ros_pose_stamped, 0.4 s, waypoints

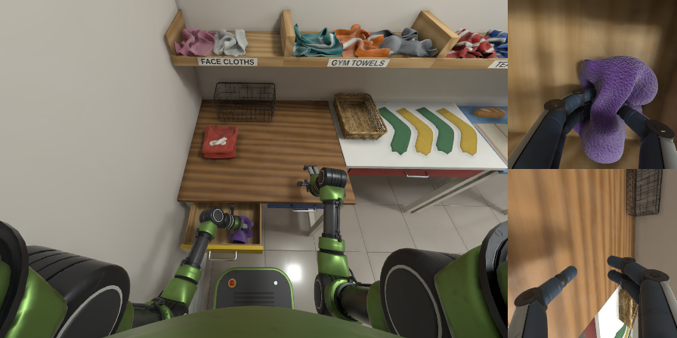R 560 -248 872, 78 9 -62, 62 -1 78, 43, tips 0 -31 146, 12 30 147, -12 30 147. L 371 94 677, 10 0 -100, -2 -100 0, 17, tips 0 33 144, 12 -2 147, -12 -1 146. Base. Head 0 57. Camera 102 0 1639, 54 0 -84, 0 -100 0
right_pose: {position: {x: 0.5598, y: -0.2475, z: 0.8718}, orientation: {x: 0.627, y: 0.646, z: 0.335, w: 0.277}}
right_gripper: {position: 0.0434}
right_thumb: {thumb_x: 0.0000, thumb_y: -0.0310, thumb_z: 0.1456}
right_index: {index_x: 0.0115, index_y: 0.0296, index_z: 0.1466}
right_middle: {middle_x: -0.0115, middle_y: 0.0296, middle_z: 0.1465}
left_pose: {position: {x: 0.3709, y: 0.0938, z: 0.6767}, orientation: {x: -0.999, y: 0.012, z: -0.049, w: 0.002}}
left_gripper: {position: 0.0171}
left_thumb: {thumb_x: 0.0000, thumb_y: 0.0325, thumb_z: 0.1439}
left_index: {index_x: 0.0115, index_y: -0.0021, index_z: 0.1466}
left_middle: {middle_x: -0.0115, middle_y: -0.0012, middle_z: 0.1459}
base: {forward: 0.0000, left: 0.0000, turn_left: 0.000}
head: {pan: 0.000, tilt: 0.999}

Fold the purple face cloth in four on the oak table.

right_pose: {position: {x: 0.5598, y: -0.2474, z: 0.8719}, orientation: {x: 0.627, y: 0.646, z: 0.335, w: 0.277}}
right_gripper: {position: 0.0436}
right_thumb: {thumb_x: 0.0000, thumb_y: -0.0310, thumb_z: 0.1455}
right_index: {index_x: 0.0115, index_y: 0.0296, index_z: 0.1465}
right_middle: {middle_x: -0.0115, middle_y: 0.0297, middle_z: 0.1464}
left_pose: {position: {x: 0.3711, y: 0.0935, z: 0.7283}, orientation: {x: -0.998, y: 0.011, z: -0.061, w: 0.002}}
left_gripper: {position: 0.0022}
left_thumb: {thumb_x: 0.0000, thumb_y: 0.0025, thumb_z: 0.1339}
left_index: {index_x: 0.0115, index_y: 0.0225, index_z: 0.1322}
left_middle: {middle_x: -0.0115, middle_y: 0.0216, middle_z: 0.1322}
head: {pan: 0.000, tilt: 0.998}
